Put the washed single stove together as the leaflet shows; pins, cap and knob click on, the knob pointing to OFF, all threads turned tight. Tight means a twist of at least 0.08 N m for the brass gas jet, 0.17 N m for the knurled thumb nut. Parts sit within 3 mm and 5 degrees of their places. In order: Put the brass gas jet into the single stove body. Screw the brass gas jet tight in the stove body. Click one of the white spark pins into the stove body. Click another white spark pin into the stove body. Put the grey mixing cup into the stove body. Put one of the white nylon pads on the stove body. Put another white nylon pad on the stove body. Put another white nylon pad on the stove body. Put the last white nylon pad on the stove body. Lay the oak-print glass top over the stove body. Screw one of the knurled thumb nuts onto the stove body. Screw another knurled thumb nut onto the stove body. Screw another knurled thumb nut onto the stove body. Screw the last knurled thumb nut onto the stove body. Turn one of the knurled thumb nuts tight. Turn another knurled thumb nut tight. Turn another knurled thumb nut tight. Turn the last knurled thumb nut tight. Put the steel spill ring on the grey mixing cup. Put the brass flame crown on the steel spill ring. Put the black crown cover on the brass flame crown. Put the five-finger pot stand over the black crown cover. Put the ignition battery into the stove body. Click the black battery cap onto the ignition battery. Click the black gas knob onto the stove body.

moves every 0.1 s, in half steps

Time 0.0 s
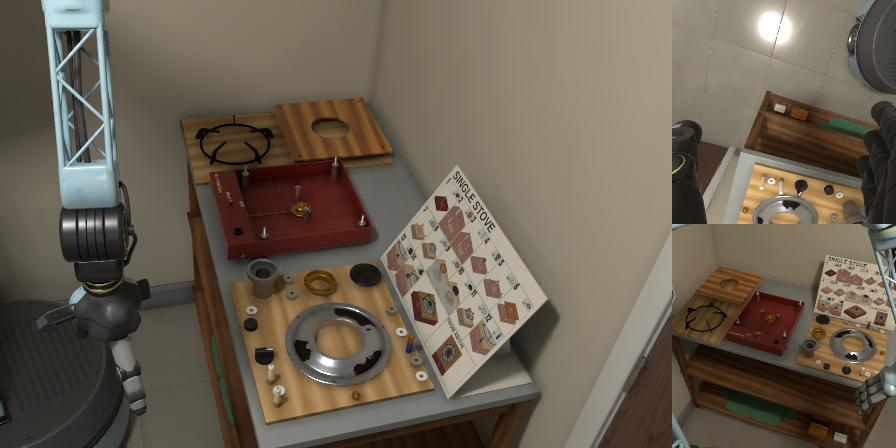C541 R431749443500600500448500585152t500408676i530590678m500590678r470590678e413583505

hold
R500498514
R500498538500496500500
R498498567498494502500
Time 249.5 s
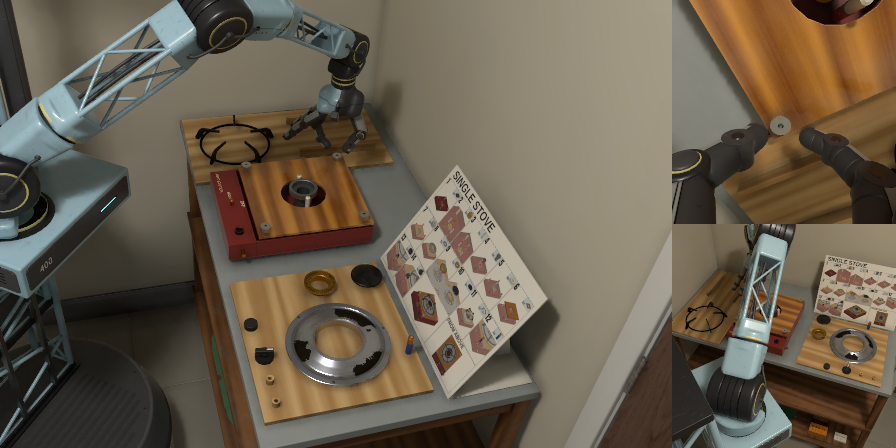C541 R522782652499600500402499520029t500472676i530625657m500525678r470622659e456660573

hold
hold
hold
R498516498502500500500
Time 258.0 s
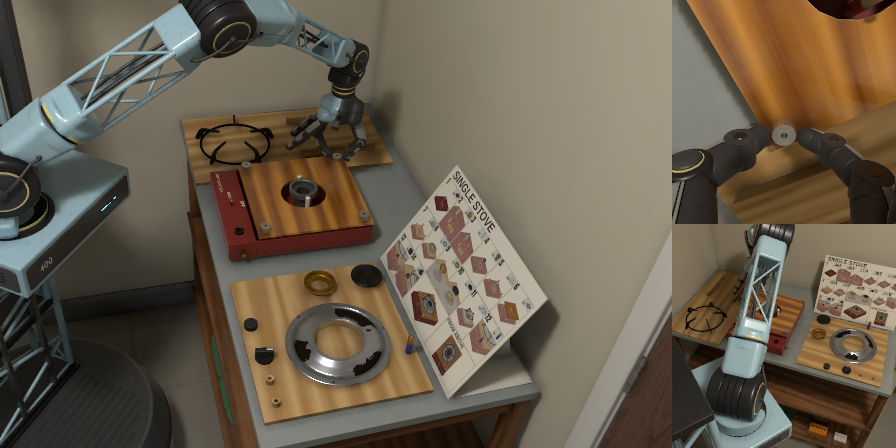C541 R522788652500600500402500519023t500475676i530621660m500522678r470624657e457662575

R500498498500542500500t500506500m500495500
R500500500500578500500t500501499m500498499
R500500502500592500500t500504498i500503497m500492497r500499501
R500500500500592500500t500508496i500499501m500485494r500495504e475490536
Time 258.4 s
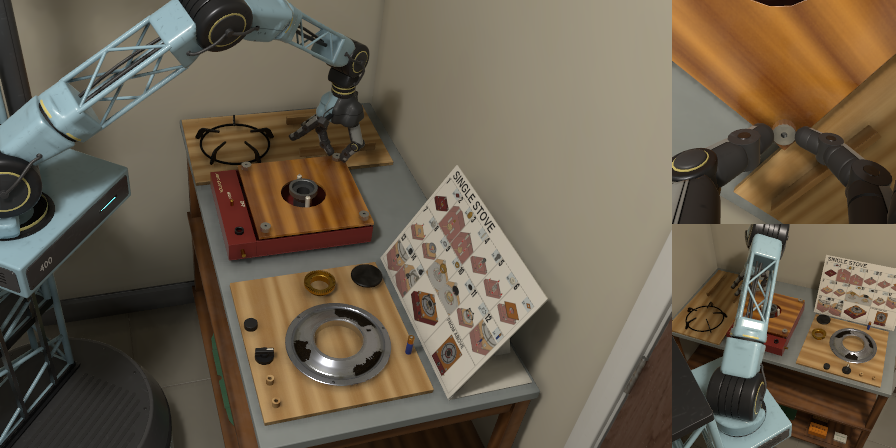C541 R522788652500600500422500562019t500478676i530620661m500521678r470624657e454660579

R500500500500592500500t500512496i500495504m500481493r500492507
R500500500500594500500t500508497i500493505m500486495r500493506
R502500500500594500500t500504499i500495504m500493498r500492506
R502500500500594500500t500503499i500497502m500494498r500497502
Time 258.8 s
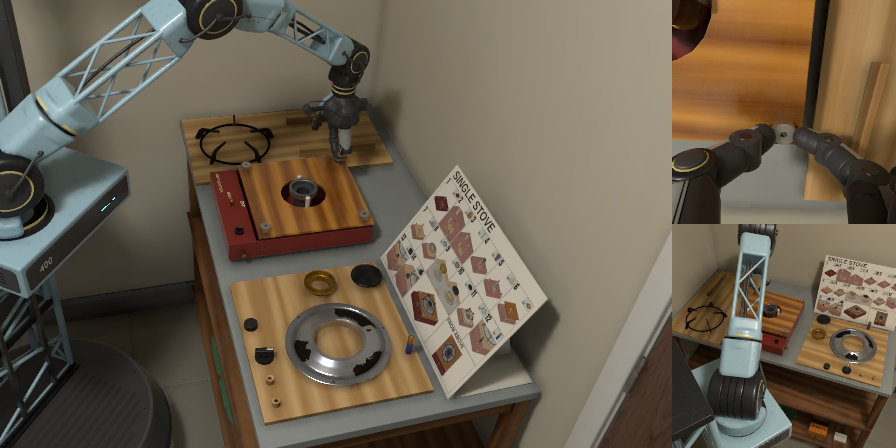C541 R523788652499600500481500598016t500480675i530614666m500519678r470616664e449658586

R502502500500594500500
R500502498498594500500i500501499r500499500
R500502498498594500500i500501499r500498501
R502502498500594498500
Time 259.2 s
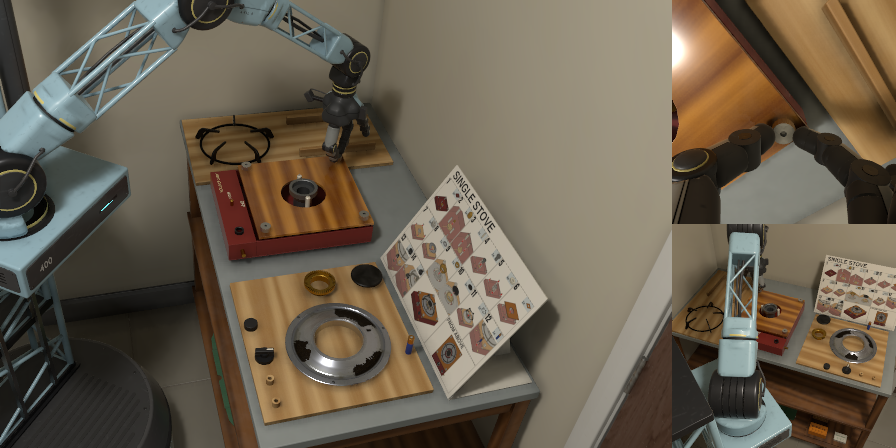C541 R523788652499600500551501586016t500479675i530614666m500519678r470613666e445658593

R502502498500594498500i500499501r500499501
R500502498500594500500e473502537
R498504500500594500500
R498504500500594500500t500504499i500501499
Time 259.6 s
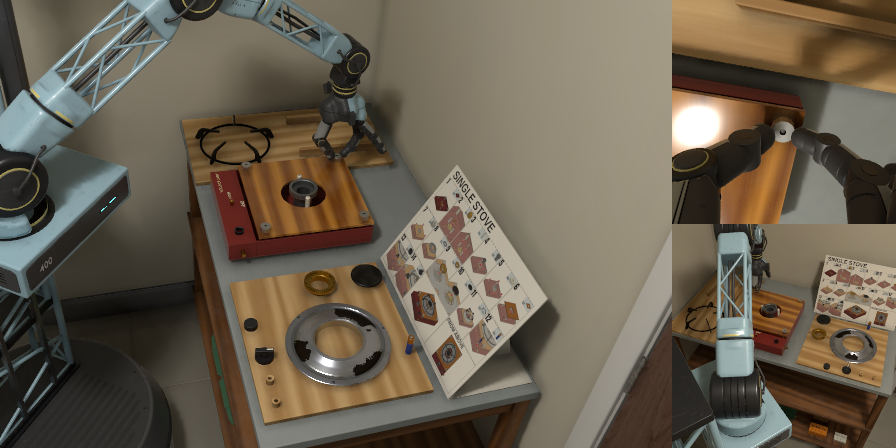C541 R523787652500600500595500531015t500479675i530613667m500517677r470612667e439658600

R500504500500596500500
R500504500500594500500
R498504500498592500500i500499500
R500504500498592500500i500498501m500497499
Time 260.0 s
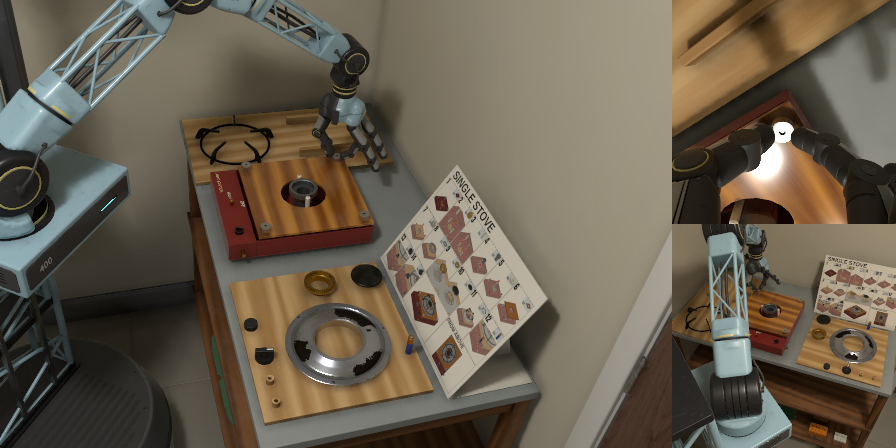C541 R523787651499600500592501460015t500479675i530614666m500517677r470612667e435659606

R500504500500592498500
R500504500500590498500
R500504500500590500500
R500504500500590500500e477518536
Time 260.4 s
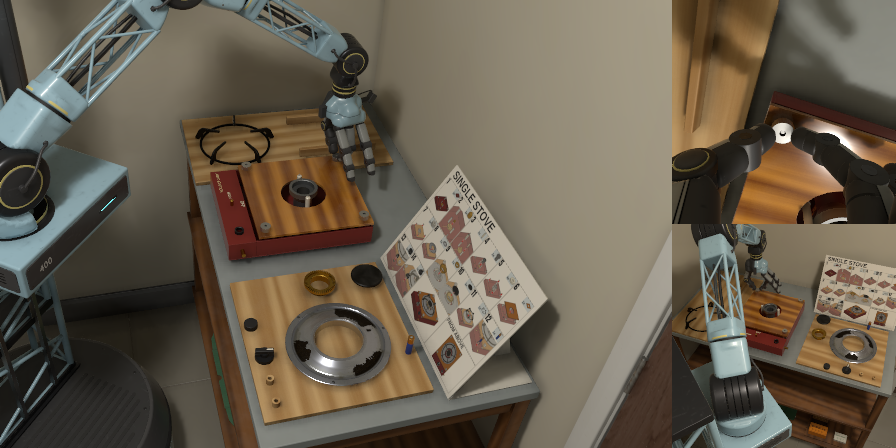C541 R523787652499600500545500410014t500480675i530612666m500517677r470612667e430661612

R498504498498590500500
R498504500498590498500
R500506498500590498500t500504499m500496499
R498506498500590500500
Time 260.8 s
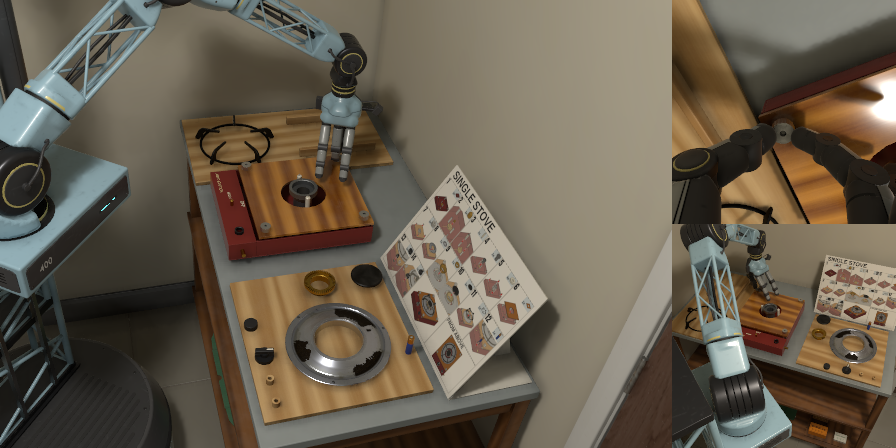C541 R523787652500600500477500403013t500480675i530612666m500517677r470612667e425665619

R500506498498592500500
R500506498498590500500t500503499
R498504498500562500500t500501500m500498500
R500500498500526500500t500499500m500500499
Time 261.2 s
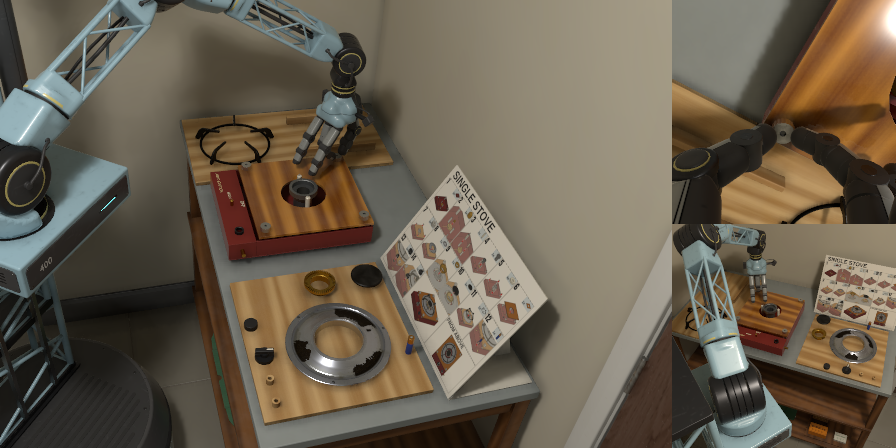C541 R522787652500600500425500434013t500481675i530612666m500517677r470612667e422668624

Rm500501500
Rt500498500
Rt500498500m500502500
Rt500497500m500503500
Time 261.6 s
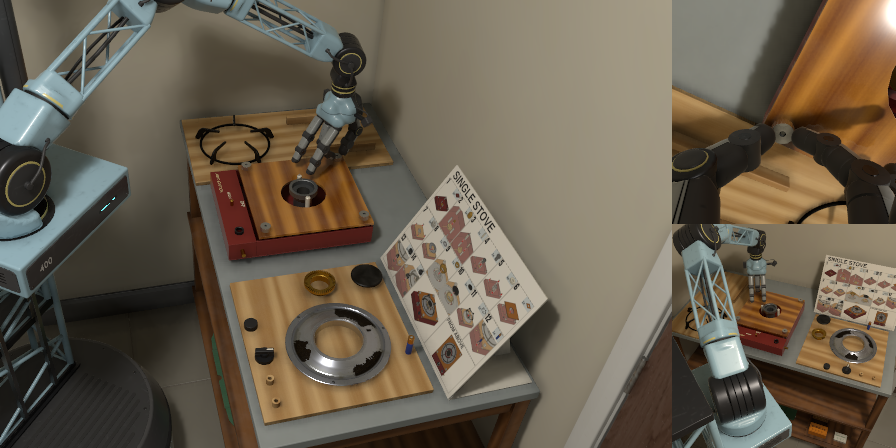C541 R523787652500600500424500435016t500479675i530612666m500518677r470612667e422668624

Rt500495500m500505500
Rt500494500
R500500500500488500500t500496500m500502500
R500500500500454500500i500505496m500502501r500505496e507494491
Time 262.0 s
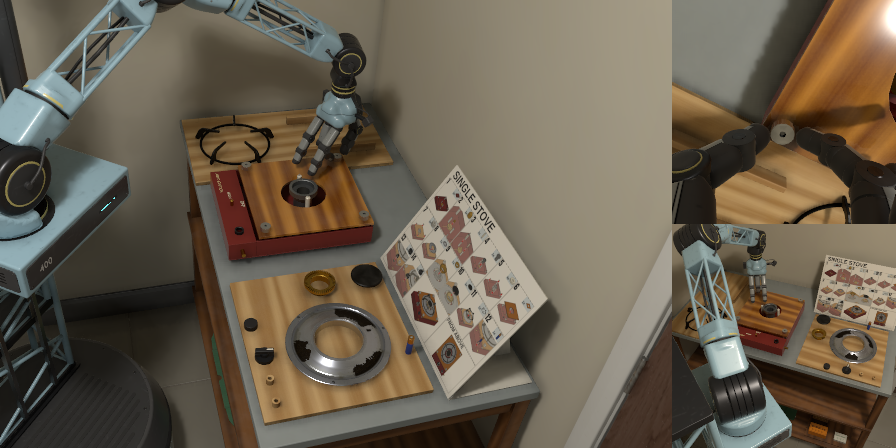C541 R523788652500600500429500429025t500474675i530612666m500522677r470612667e422668624

R500500500500424500500i500509494r500509493
R502500498500412500500t500500501i500510493m500502501r500510492
R500498498500410502500i500507494r500508494
R500500498500410502500i500503497
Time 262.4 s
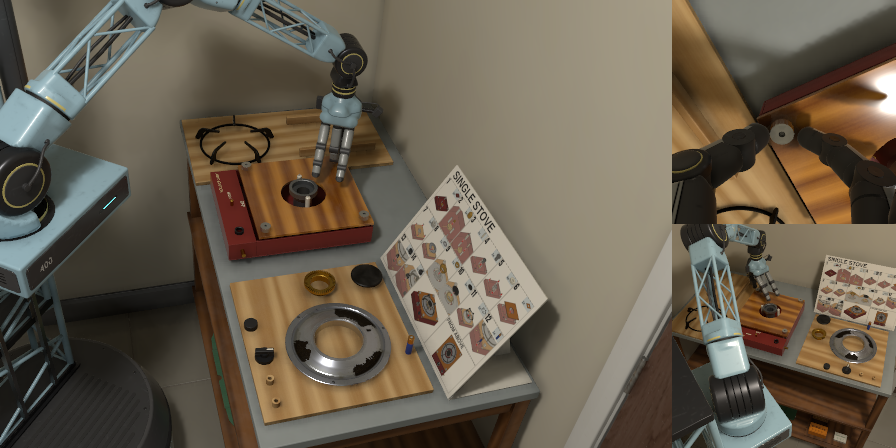C541 R523788652499600499489499401027t500474676i530621660m500524678r470623658e426665619

R500498500502410500500i500503497r500502498
R500498500502412500500i500503497m500501500r500501499e516486475
R500500500500410500500
R500500502500408500500i500503497
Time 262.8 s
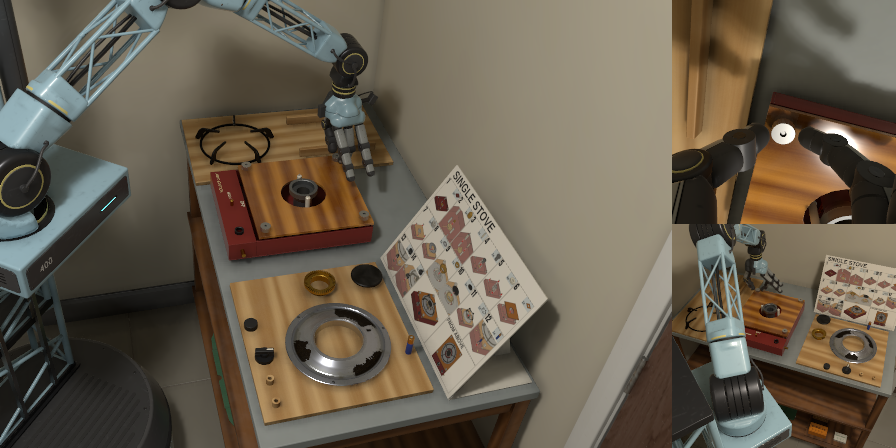C541 R523788652500600499555500416027t500474676i530619662m500524678r470625657e430662613

R502498498500408500500i500503497
R500498498500408502500i500503497
R500500500500408502500
R500500500502408500500i500506494
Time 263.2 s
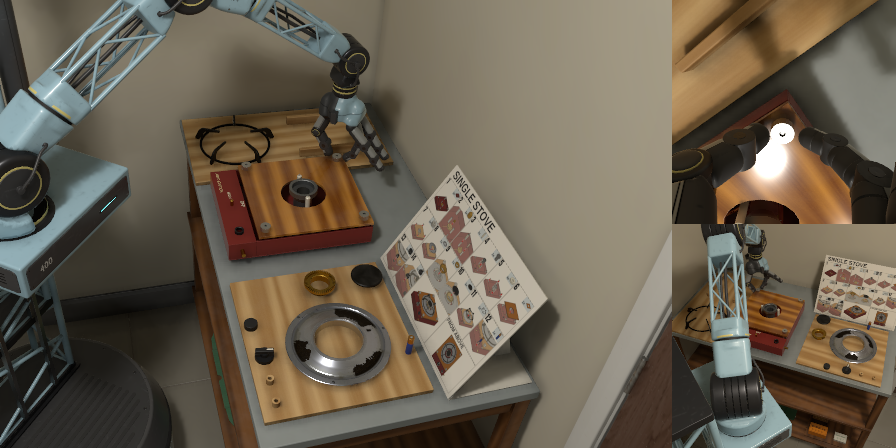C541 R523788652499600499596500472028t500474676i530618663m500525678r470625657e435660606

R500498500502408500500e518490473
R500498500500408500500
R500500500500408500500
R500500498500408500500
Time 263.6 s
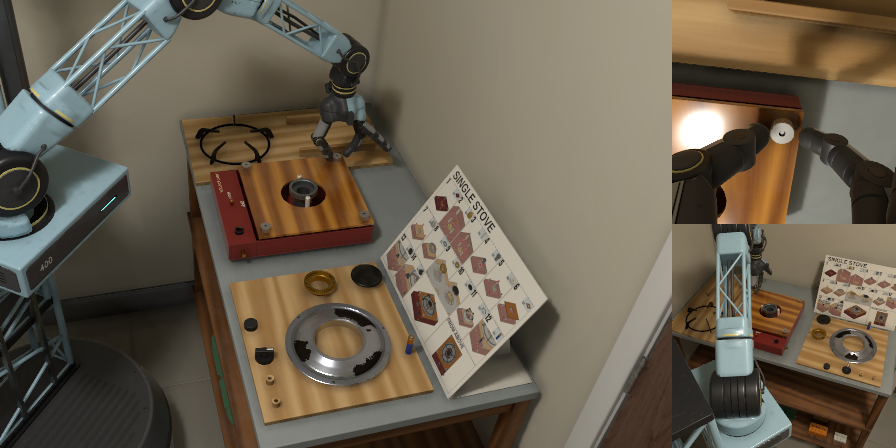C541 R523788652500600500591500541028t500474676i530619662m500525678r470625657e439658600

R498500498500406502500
R498500500500406502500
R500500500500408500500
R500498500502408500500
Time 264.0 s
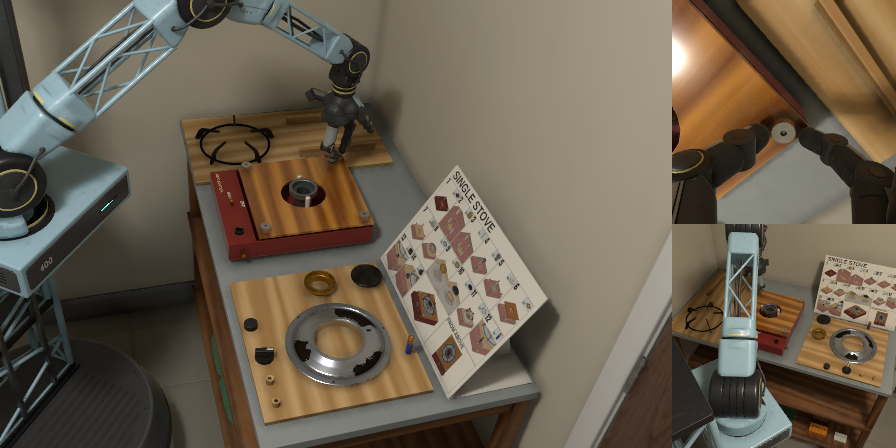C541 R523788652500600500541500591028t500474676i530619662m500525678r470625657e444658593

R500500500500408500500
R500500498500408500500e518504475
R498500500500408500500
R498500498500408500500
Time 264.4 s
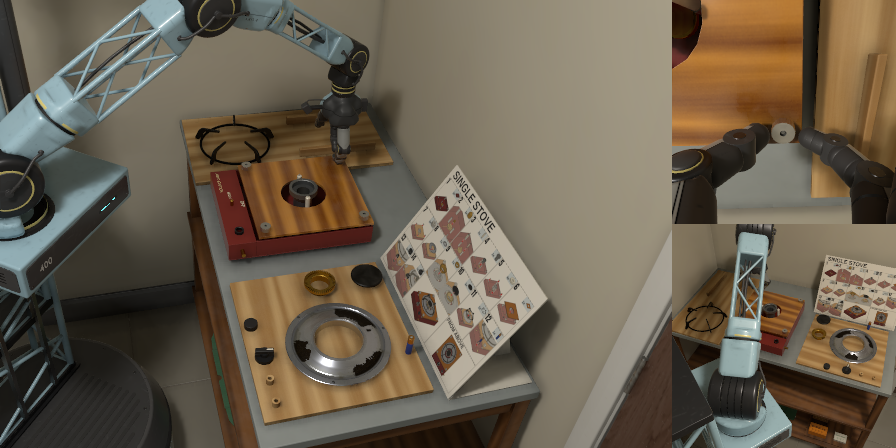C541 R523788652500600500472500596028t500474676i530619662m500525678r470625657e449658586

R500500498500408502500
R500500498500406502500
R500500498500406500500
R500502498502408500500
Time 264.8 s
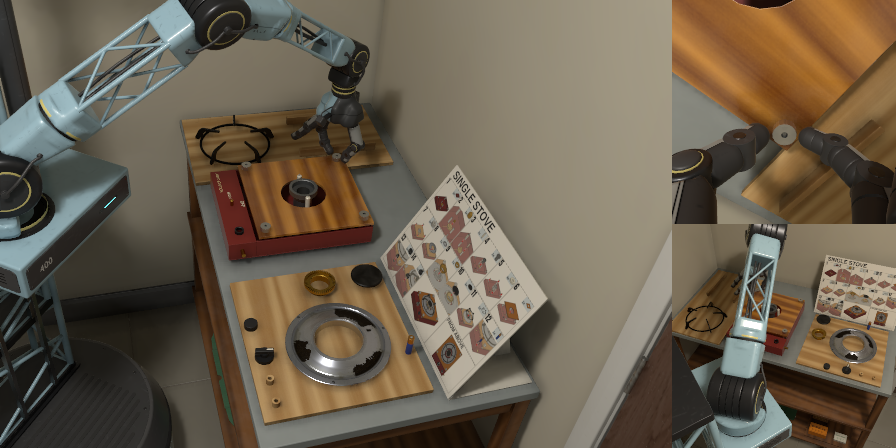C541 R522788652500600500416500554028t500474676i530619662m500525678r470625657e454660579

R500502500502412500500t500502500m500499500
R500502500500436500500t500505500m500496500
R498500500500470500500t500505500
R500498500500522500500t500505500m500495500
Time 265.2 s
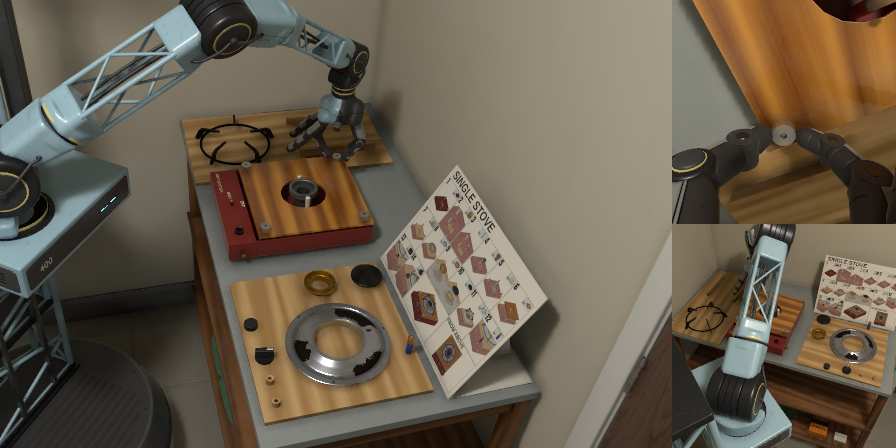C541 R522788652500600500402500520022t500477676i530619662m500522678r470625657e457662575

R500498500500568500500t500500499m500495500
R500500500500588500500t500503499m500496499r500499501
R500500500500592500500t500507497i500503498m500490496r500495505e475488536
R500500498500592500500t500512496i500498501m500484493r500493506
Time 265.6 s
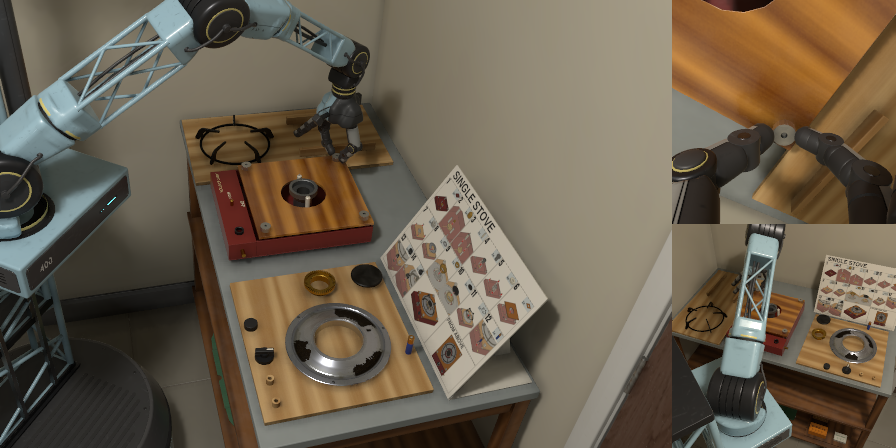C541 R522788652499600500435500576018t500479675i530620662m500520678r470623659e453660580

R500500500500592500500i500494504m500483493r500492507
R502500500500594500500t500508498i500492506m500489496r500492507
R502500500498594500500t500504499i500492505m500494498r500497502
R500504500498594500500m500496499r500500499
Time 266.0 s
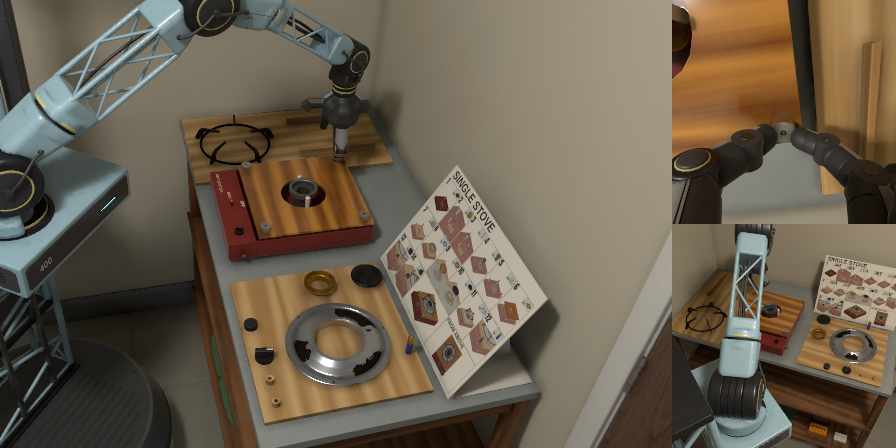C541 R523787652499600500501500600012t500481675i530610668m500516676r470613667e448658587

R500506498500594500500i500498501r500500499
R500506498500596500500t500503499m500497500r500498501
R500506498500596500500i500502499
R500506498498594500500
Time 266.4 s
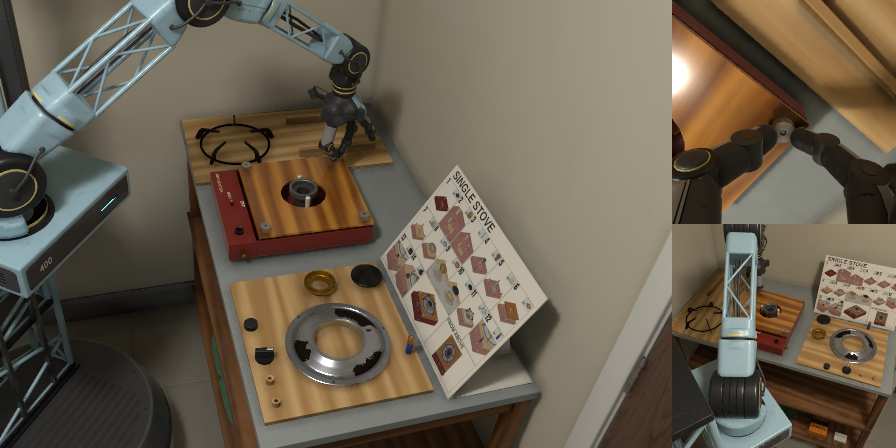C541 R523787652500600500567500574012t500481675i530610668m500516676r470612667e444657594

R500506498498594500500e476506538
R500506498500594500500i500501499
R500506498500594500500
R500506498500594500500
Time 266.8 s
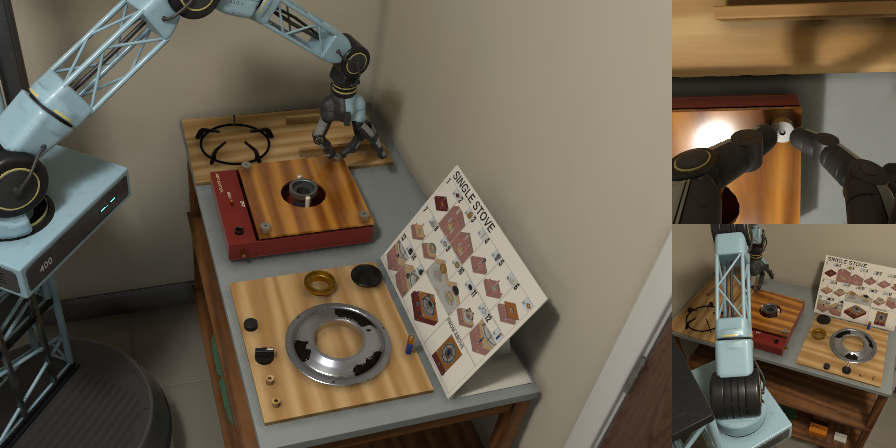C541 R523787652500600500599500511011t500481675i530611667m500515676r470611667e439658601

R500508498498594500500
R498508498498594500500
R498508498500592500500
R498508498500592500500e477514536
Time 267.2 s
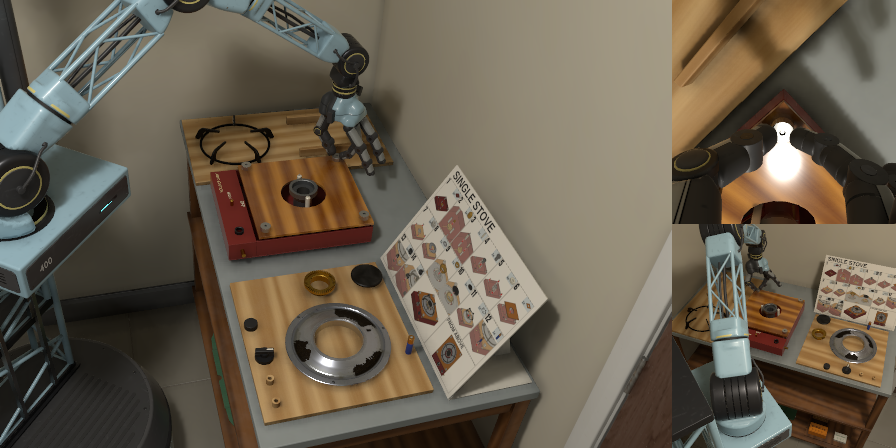C541 R523787652500600500582501443011t500481675i530612667m500515676r470611667e434659607

R500508498500590500500
R500508500498590500500
R498508498498590500500
R498508500498590500500
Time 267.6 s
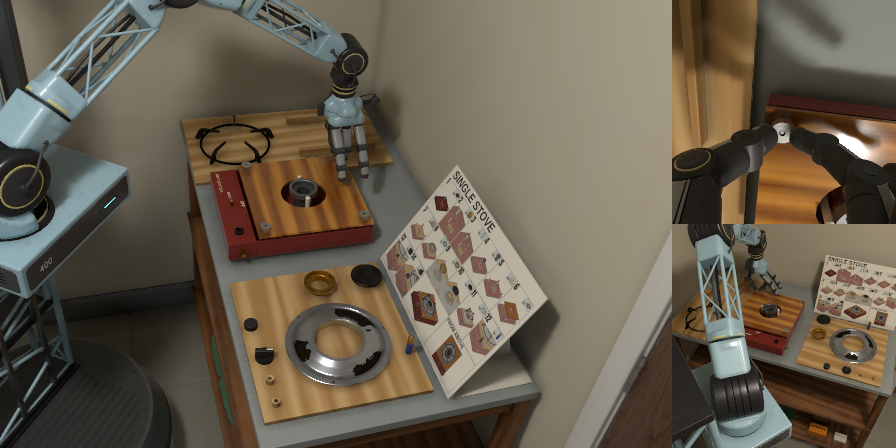C541 R523787652500600500527500404010t500482675i530612667m500515676r470611667e429662614

R498508500500590500500
R500508498500590500500t500504499i500499501m500495499
R498508498498592500500t500504499i500498502m500494498r500498501e479524534
R498508500498592500500t500505499i500496503m500493498r500496502e479526536
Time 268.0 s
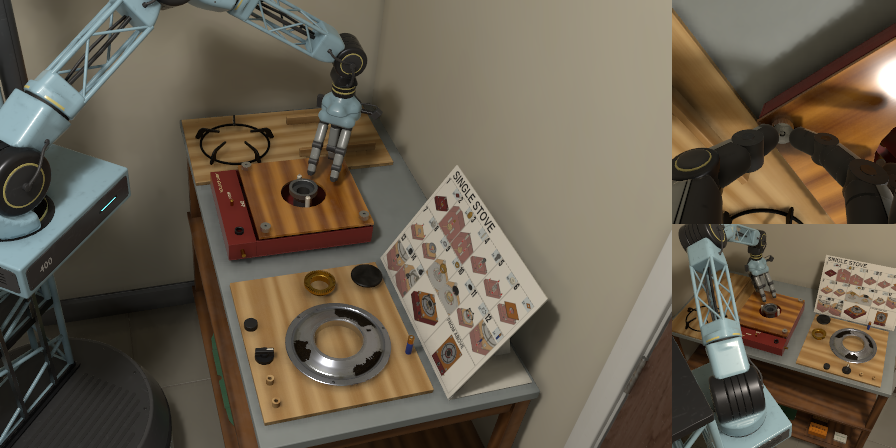C541 R523787652500600500459500409009t500483674i530611668m500515676r470610668e425665620

R498508500500590500500i500495503m500492497r500495503e483524531
R498508498500576500500t500504499r500497502
R498506500498540500500t500498500i500505497m500498499r500505497
R500504500t500492501i500514490m500507501r500512492
